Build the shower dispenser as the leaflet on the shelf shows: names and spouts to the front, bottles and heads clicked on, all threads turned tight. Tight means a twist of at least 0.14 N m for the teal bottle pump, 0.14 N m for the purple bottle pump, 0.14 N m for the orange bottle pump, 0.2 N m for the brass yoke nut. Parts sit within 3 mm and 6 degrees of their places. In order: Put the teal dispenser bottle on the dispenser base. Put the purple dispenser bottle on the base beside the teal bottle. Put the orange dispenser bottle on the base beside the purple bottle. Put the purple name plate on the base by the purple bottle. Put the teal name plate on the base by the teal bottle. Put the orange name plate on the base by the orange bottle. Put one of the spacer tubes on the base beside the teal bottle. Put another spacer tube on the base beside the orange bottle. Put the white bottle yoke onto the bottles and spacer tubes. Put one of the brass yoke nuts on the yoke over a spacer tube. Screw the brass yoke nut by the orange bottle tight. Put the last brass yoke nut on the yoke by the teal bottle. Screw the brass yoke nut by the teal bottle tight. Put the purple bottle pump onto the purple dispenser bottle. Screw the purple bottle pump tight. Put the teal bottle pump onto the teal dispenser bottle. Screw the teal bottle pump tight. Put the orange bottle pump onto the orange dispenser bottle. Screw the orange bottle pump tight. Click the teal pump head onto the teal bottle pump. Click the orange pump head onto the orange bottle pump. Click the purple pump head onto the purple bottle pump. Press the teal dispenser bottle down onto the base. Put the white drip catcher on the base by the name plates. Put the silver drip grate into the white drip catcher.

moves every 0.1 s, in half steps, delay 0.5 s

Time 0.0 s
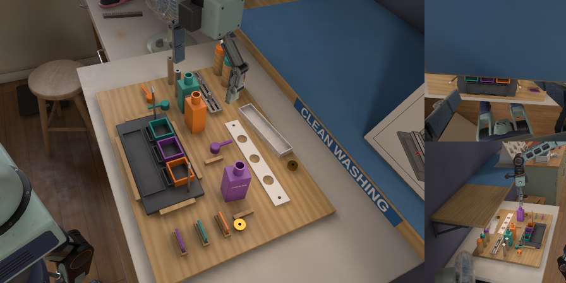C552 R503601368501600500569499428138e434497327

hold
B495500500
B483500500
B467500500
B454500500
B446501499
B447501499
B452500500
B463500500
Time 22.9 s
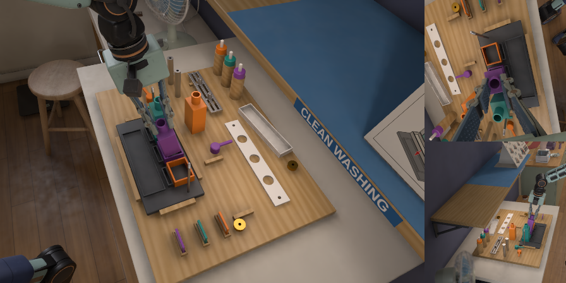C552 R482627361523597500410522461023e399529312

R506516512
R500512504
R501512503
hold
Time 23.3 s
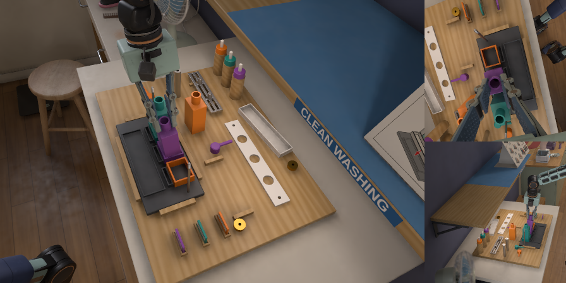C552 R484628366513597481409504459023e407540332

R500504500
hold
hold
R500506500
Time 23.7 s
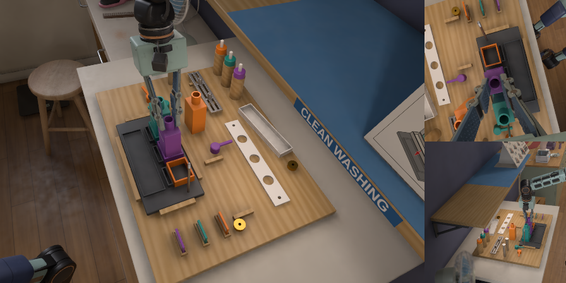C552 R485632369511597477409500459023e408542336

R500512500
R500518500
R500524500
R500530500
R500534500
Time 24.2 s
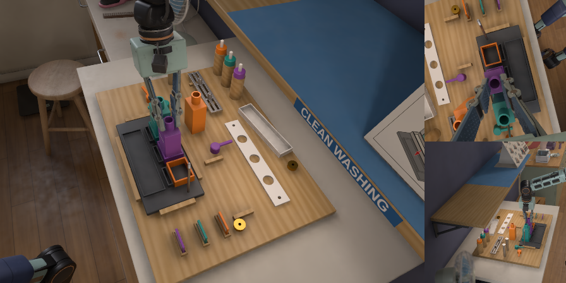C552 R485632369511597476409500459023e408543336

R500534500
R500536500
R500538500
R500540500498500504500
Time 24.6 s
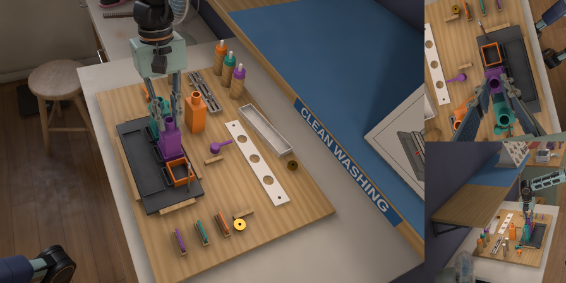C552 R485632369512597477409501459023e408543336

hold
hold
hold
R498530499
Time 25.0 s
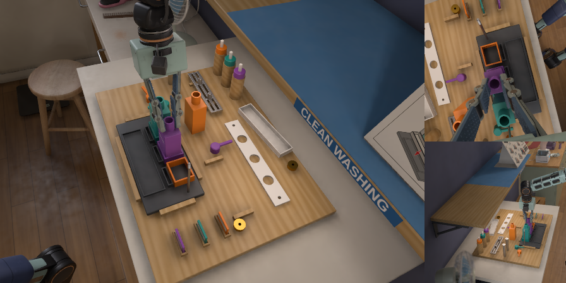C552 R485632369511597477409501459023e409543337

R498520499
R500512500
R500508500
R498504499499500502500
R498502499
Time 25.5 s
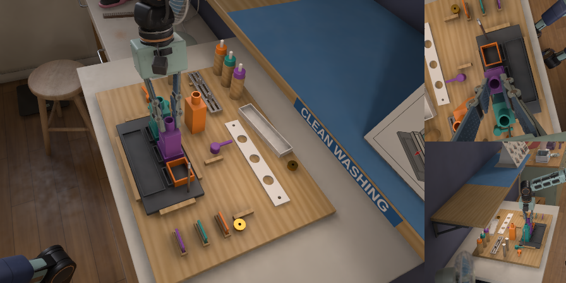C552 R485632369511597477409501459023e409543337

hold
hold
R500500500500500500523
hold
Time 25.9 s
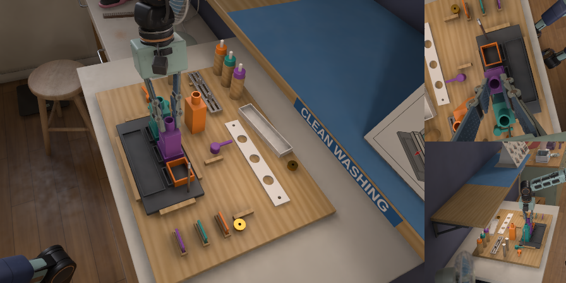C552 R485632369511597477409501459023e408543336

hold
hold
hold
hold
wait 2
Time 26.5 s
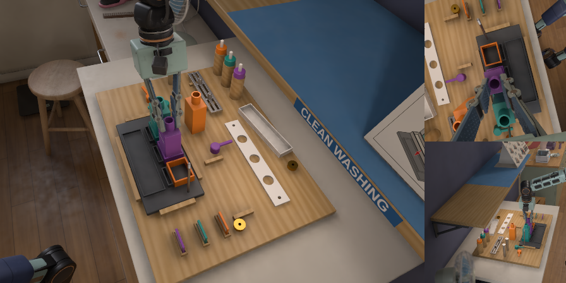C552 R485632369511597477409501459023e408542336

R499494502
R498484504
R497472507
R496462509
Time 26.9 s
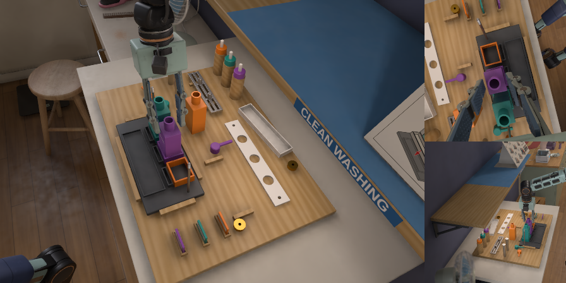C552 R485632369511597477409500459046e408542336

R499464515499494502500
R503476526501484503500
R512488541502470501500
R518492555502454501500
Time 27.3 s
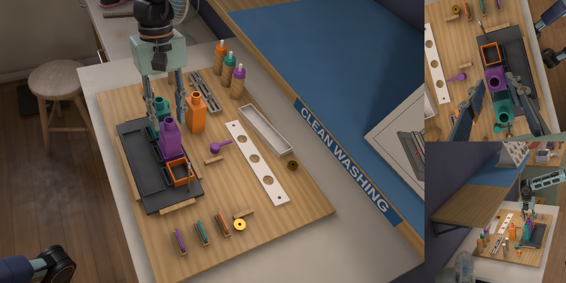C552 R485628370511597477409501459046e408542335

R525498565502442501500
R532504564502436501500
R535506556503436499500
R535510548501440498500
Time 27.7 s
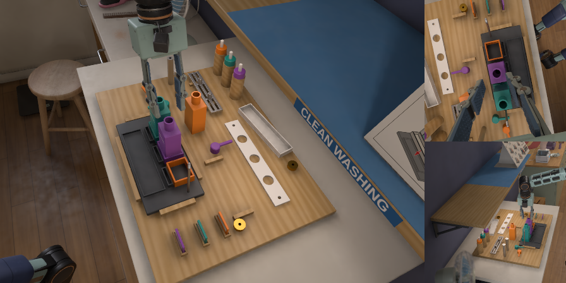C552 R486623377514597479417500444046e409543336

R529508536499452497500
R520506523500468496500
R510504511502484496500
R503500504501494498500
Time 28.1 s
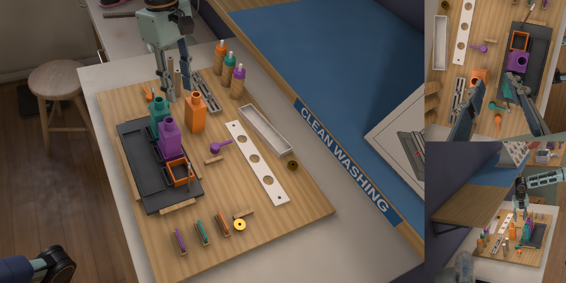C552 R492623388520597487446500416046e414546339

hold
R500500500
hold
R502506501
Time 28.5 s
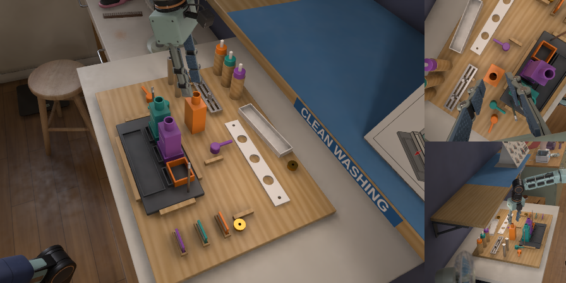C552 R497624394525596492470500405046e416548339

R504518500
R507530499
R508538497
R508536497
R508530497
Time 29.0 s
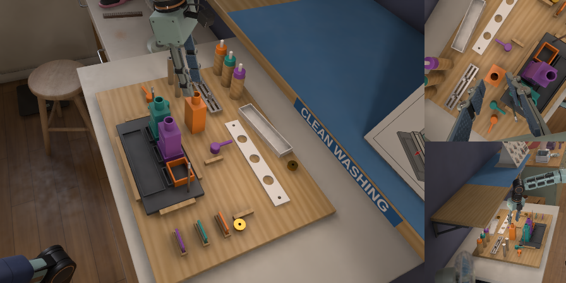C552 R497625394525596492470500404046e416548340

R505520498
R503510499
hold
hold
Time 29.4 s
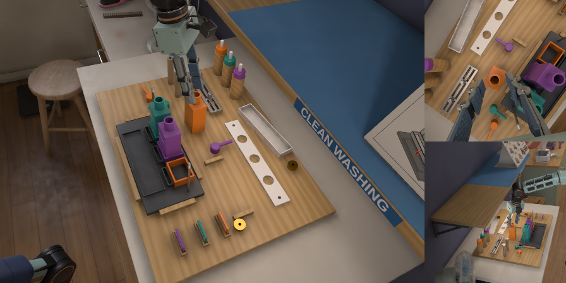C552 R499633394525596492470500404046e418549341

R500498500502500501470
hold
R500500500500500500500
hold
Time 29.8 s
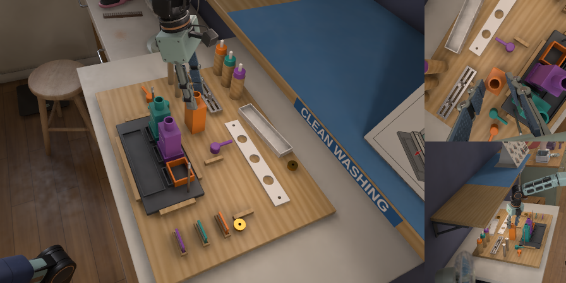C552 R500635394525596492470500404046e418550341

R500500500
hold
R500498500
R500488500
R502476496500494500500
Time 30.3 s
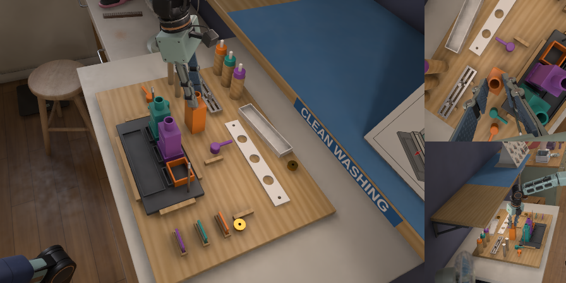C552 R500635394525597492470500404023e418550341

R502470487499476497500
R502470477497456496500
R502474468498440495500
R505482462498430495500
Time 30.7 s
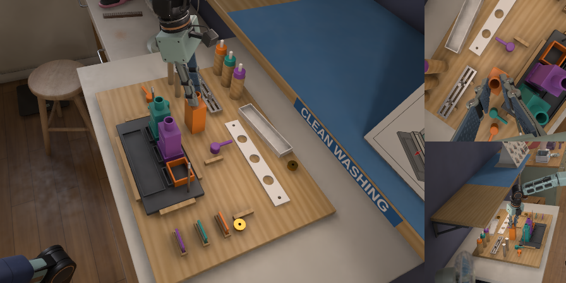C552 R500634394525597492470500404022e418550341

R505488461495426496500
R505492462493426497500
R504492460493424497500
R504492460494424495500
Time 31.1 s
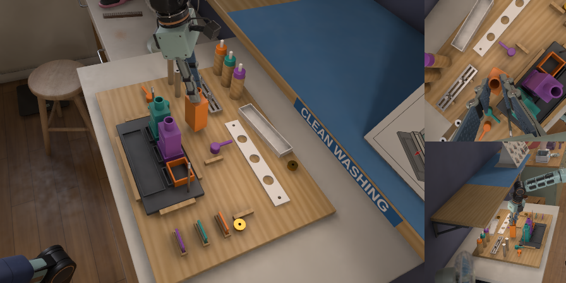C552 R500628389529596499500499400022e416542333

R505492461491426496500
R505492462491426496500
R503492461490424498500
R504490460488424497500
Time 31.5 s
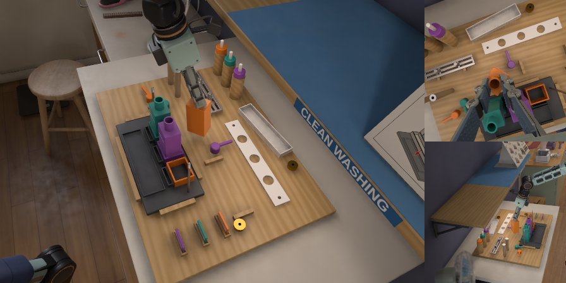C552 R501626380529595512553494416022e416535319

R503492461488426497500
R503492461486426496500
R499494460486424496500
R496494463486424498500
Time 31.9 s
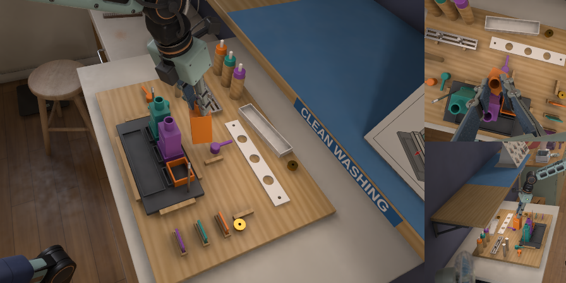C552 R502624373524595520587488451022e418532309

R489496466486426498500
R484498468484426497500
R474500470482424496500
R465502475481428498500
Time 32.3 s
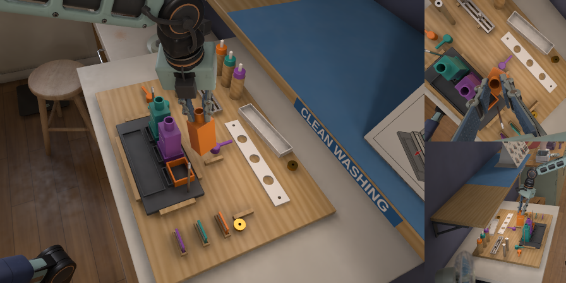C552 R502622364515597521598484506022e421532304

R454506480482432500500
R449508487485440499500
R457508493489458499500
R470506497491476500500
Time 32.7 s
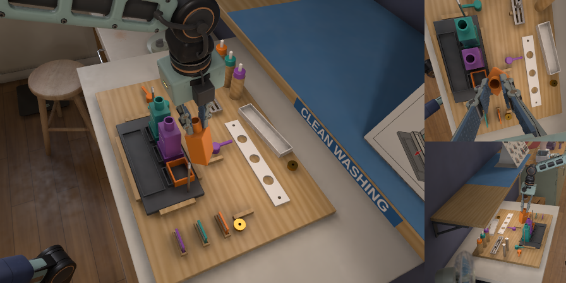C552 R500622357506599515579486559022e422532302

R487502500496488500500
hold
hold
R500500500
